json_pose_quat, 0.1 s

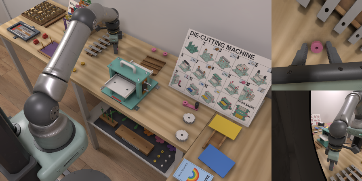R 667 253 14, 0 1 -100, 76 65 0, 41. Camera -168 -634 981, 50 45 -74, 63 -78 -5
{"arm": {"position": [0.667, 0.253, 0.014], "rotation": [0.001, -0.416, -0.909, -0.003], "gripper": 0.041}}

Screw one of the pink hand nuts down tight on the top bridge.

{"arm": {"gripper": 0.017}}
